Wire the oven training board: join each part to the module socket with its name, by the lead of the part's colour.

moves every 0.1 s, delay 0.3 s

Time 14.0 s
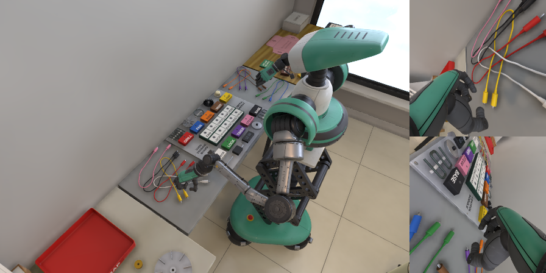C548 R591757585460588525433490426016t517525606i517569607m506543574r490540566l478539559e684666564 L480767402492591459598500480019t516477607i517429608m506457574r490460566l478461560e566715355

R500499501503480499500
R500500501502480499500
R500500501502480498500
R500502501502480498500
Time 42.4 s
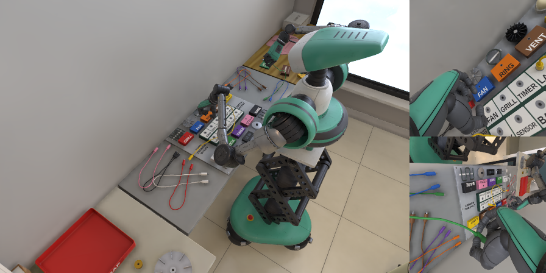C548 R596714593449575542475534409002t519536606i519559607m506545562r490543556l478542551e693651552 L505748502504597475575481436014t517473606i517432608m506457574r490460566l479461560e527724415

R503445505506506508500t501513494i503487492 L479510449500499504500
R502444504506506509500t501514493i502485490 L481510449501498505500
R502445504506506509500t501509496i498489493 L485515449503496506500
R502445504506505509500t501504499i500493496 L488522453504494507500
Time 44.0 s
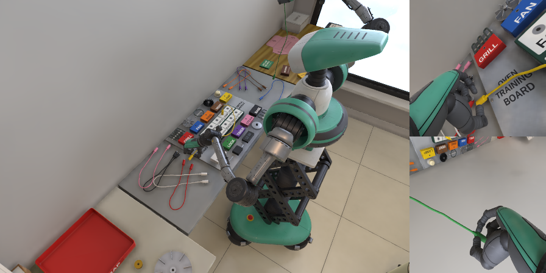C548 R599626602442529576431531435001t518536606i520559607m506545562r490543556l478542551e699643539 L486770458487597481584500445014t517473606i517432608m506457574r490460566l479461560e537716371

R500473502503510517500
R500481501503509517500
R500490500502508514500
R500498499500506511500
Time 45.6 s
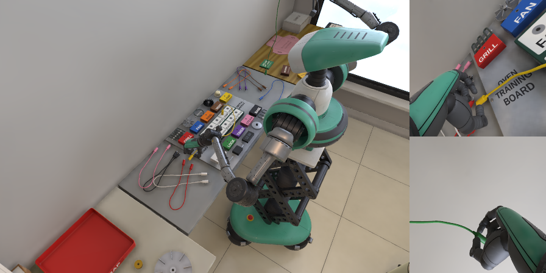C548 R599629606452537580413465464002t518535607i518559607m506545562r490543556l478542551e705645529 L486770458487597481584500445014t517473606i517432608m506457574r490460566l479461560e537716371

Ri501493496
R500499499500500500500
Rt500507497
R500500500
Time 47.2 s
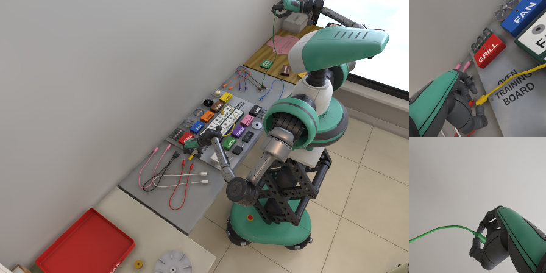C548 R598656610435565541426435486002t518535607i518559607m506545562r490543556l478542551e705657539 L486770458487597481584500445014t517473606i517432608m506457574r490460566l479461560e537716371

R492514497481493505500
R490517494481493505500
R487520490481493504500
R484523485481492504500
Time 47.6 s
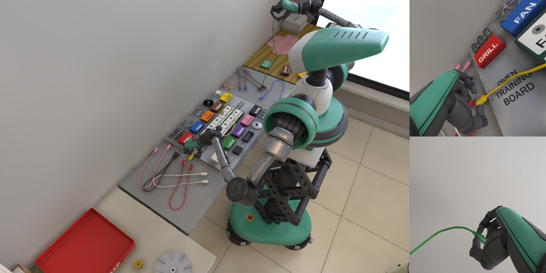C548 R596660610429568518431428499002t518535607i518559607m506545562r490543556l478542551e702659544 L486770458487597481584500445014t517473606i517432608m506457574r490460566l479461560e537716371

R481527480482492503500
R477530474482491503500
R474533469483491503500
R472534465484491502500
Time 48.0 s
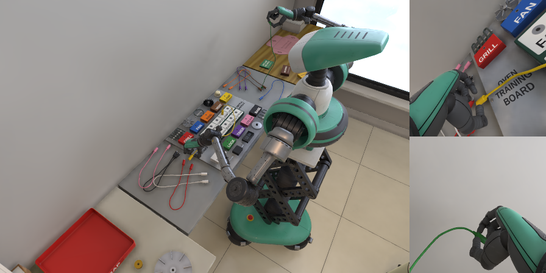C548 R591668605424564492436425512002t518535607i518559607m506545562r490543556l478542551e700662549 L486770458487597481584500445014t517473606i517432608m506457574r490460566l479461560e537716371

R472533463486492501500e490512512
R472532462487492501500
R472531460489492501500
R472531459490492500500
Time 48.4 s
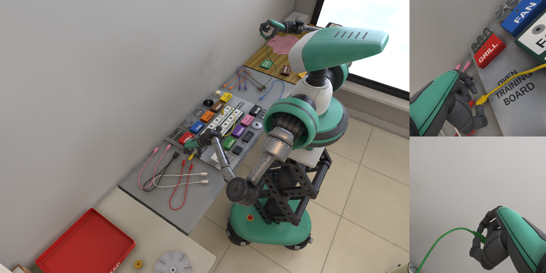C548 R581681593423556468437426523002t518535607i518559607m506545562r490543556l478542551e697665553 L486770458487597481584500445014t517473606i517432608m506457574r490460566l479461560e537716371

R472530458491493499500
R472529458491493498500
R472528457492493497500
R473527456493493497500
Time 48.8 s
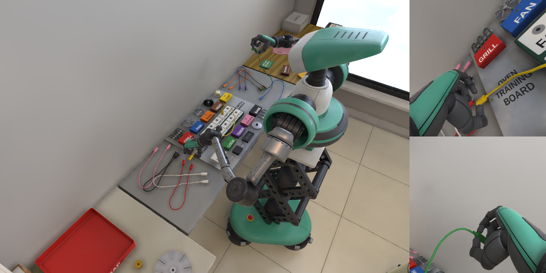C548 R569693576427548451435429527002t518535607i518559607m506545562r490543556l478542551e691670559 L486770458487597481584500445014t517473606i517432608m506457574r490460566l479461560e537716371

R473526455494493496500t500508497
R473525455494494496500t499507497
R473525454495494495500t500508496i502492495
R473524454496495494500t500510495i502490494
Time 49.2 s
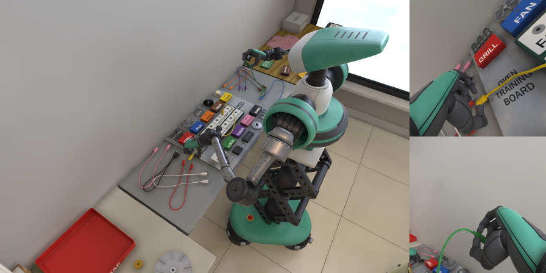C548 R558705559434544439430435529002t518535607i518559607m506545562r490543556l478542551e682674566 L486770458487597481584500445014t517473606i517432608m506457574r490460566l479461560e537716371

R473523454497495493500t501512494i502489493
R473522453497495493500t501513493i502487492e463518509
R474522453497495493500t502514492i503486491e461518507
R474521453498496492500i501485490
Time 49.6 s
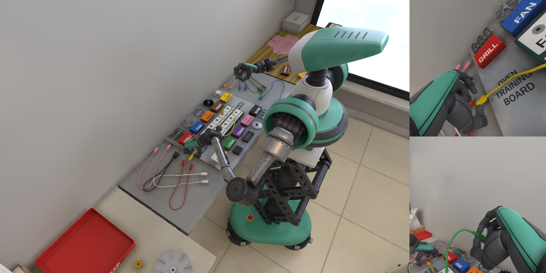C548 R546716538444543429422443527001t517536606i518559607m506545562r490543556l478542551e666682573 L486770458487597481584500445014t517473606i517432608m506457574r490460566l479461560e537716371

R474521452499497491500
R474520452499497490500t504513494
R474520452500497489500
R473519452500498487500
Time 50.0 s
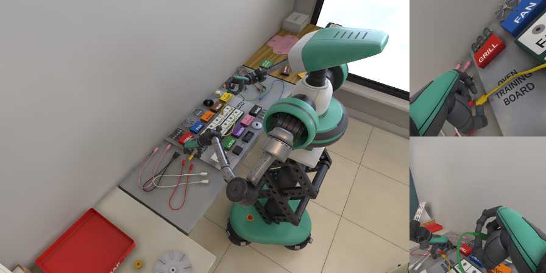C548 R535725518454546424415452523000t517537605i519559607m506545562r490543556l478542551e650691575 L486770458487597481584500445014t517473606i517432608m506457574r490460566l479461560e537716371

R475519453500499485500
R477522457501499484500
R481527463502500483500
R485534471502502482500
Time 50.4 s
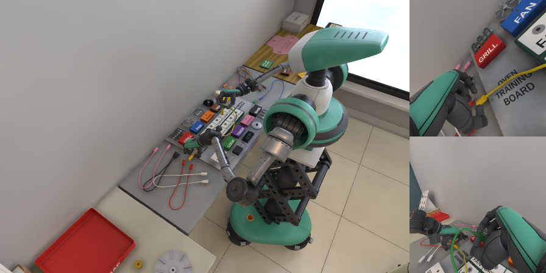C548 R524734498465551421407467519000t518536605i518558607m506545562r490543556l478542551e635705570 L486770458487597481584500445014t517473606i517432608m506457574r490460566l479461560e537716371

R489538479503503482500
R494538487503503484500e481510485
R498532493502503487500e487506490
R499525499502503493500
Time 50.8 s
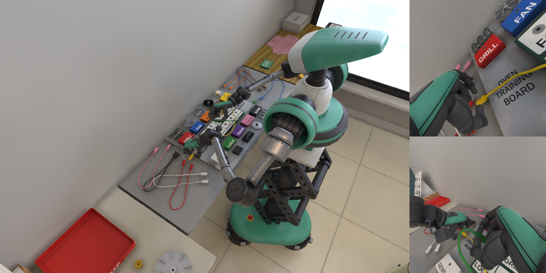C548 R518746484479559422402490519000t518536605i518558607m506545562r490543556l478542551e622714562 L486770458487597481584500445014t517473606i517432608m506457574r490460566l479461560e537716371

R500517500501501497500t501512495i503487491
Rt500508498i502490494
Rt500505499i501493495
R500499500
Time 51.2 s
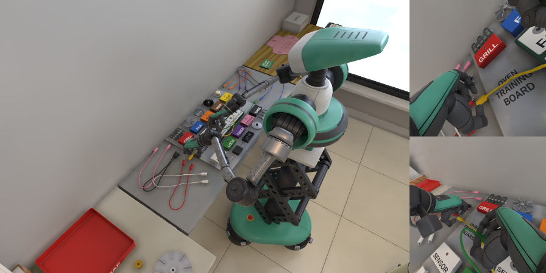C548 R517759482486564425403505522000t518536605i518558607m506545562r490543556l478542551e618716559 L486770458487597481584500445014t517473606i517432608m506457574r490460566l479461560e537716371

hold
R500500500
R500503499i502494496
R500507498t501505498i501494497
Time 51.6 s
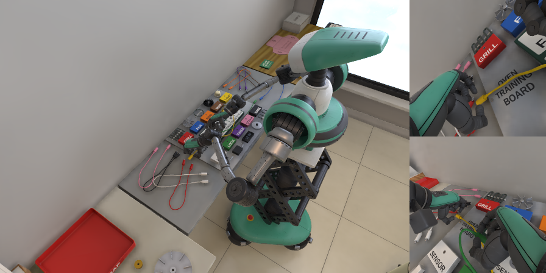C548 R517759482486564424403505522002t518535607i518559607m506545562r490543556l478542551e618716559 L486770458487597481584500445014t517473606i517432608m506457574r490460566l479461560e537716371

R500510497
R499510497i501495497
R500507498i501495497
hold
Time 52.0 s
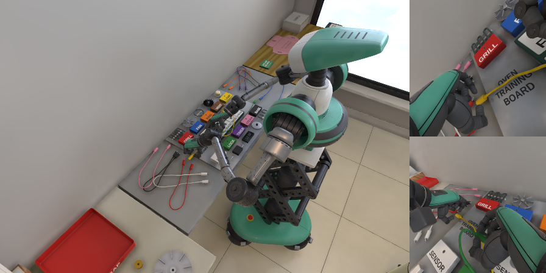C548 R517761482486564424403505522002t518535607i519559607m506545562r490543556l478542551e618717558 L486770458487597481584500445014t517473606i517432608m506457574r490460566l479461560e537716371

hold
Rt500504498
hold
R499500500 L499502500500503500500
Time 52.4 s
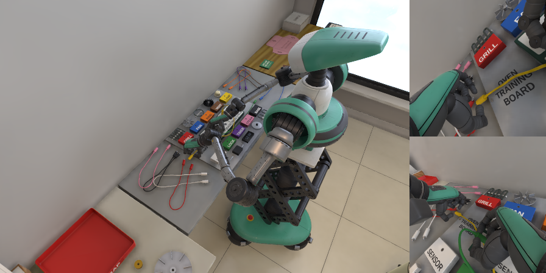C548 R517764481486564424403505522002t518535607i518559607m506545562r490543556l478542551e618718557 L486770458487597481584500445014t517473606i517432608m506457574r490460566l479461560e537716371

L497505499500509500500
R499502500 L496509499500511500500
R498504499 L497512499
R498505499 L499512500
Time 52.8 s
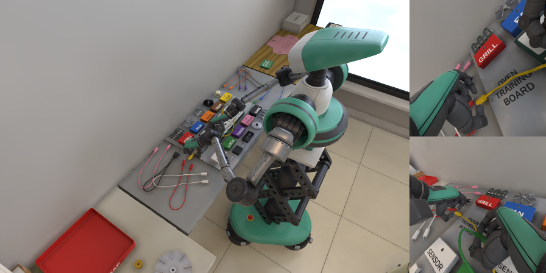C548 R516764481486564424403505522002t518535607i518559607m506545562r490543556l478542551e618718557 L486771458487597481582500443014t517473606i517432608m506457574r490460566l479461560e537715371

R498505499 L500508500
R499504501 L500504500
R500502502
R501500506
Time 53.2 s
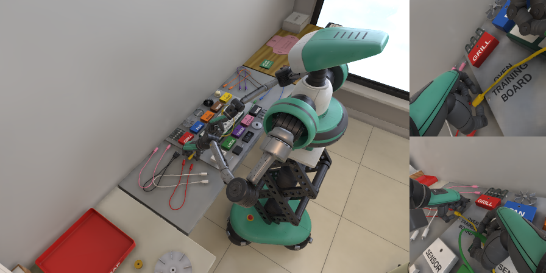C548 R516765481486564424403505522002t517535607i518559607m506545562r490543556l478542551e617719556 L485775458485597482577500437014t517473606i517432608m506457574r490460566l479461560e537715370

R503499509t501505498
R503499511t500507497i501494497
R504501512t500508497i501493496
R503501511t500509496i502492495
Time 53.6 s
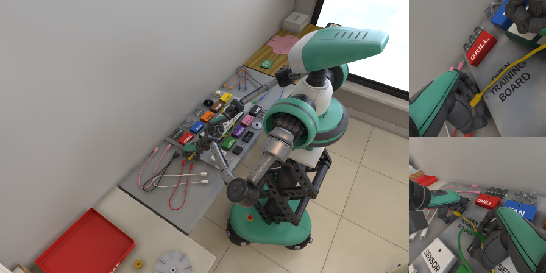C548 R516765481486564424403505522002t518535607i518559607m506545562r490543556l478542551e618718557 L485776458485597483577500437014t517473606i517432608m506457574r490460566l479461560e538715370

R502501506501500500500t500509496i502491495
Rt500511495i502490494
hold
hold
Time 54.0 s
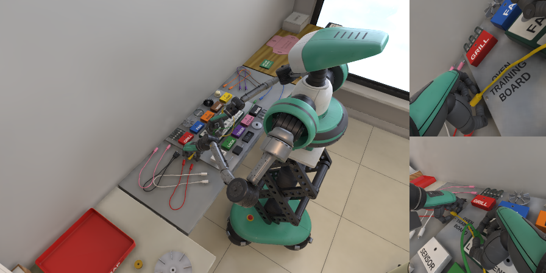C548 R517765486486564424403505522002t519535607i519559607m506545562r490543556l478542551e619716559 L485776458485597483577500437014t517473606i517432608m506457574r490460566l479461560e538715370

hold
hold
hold
hold
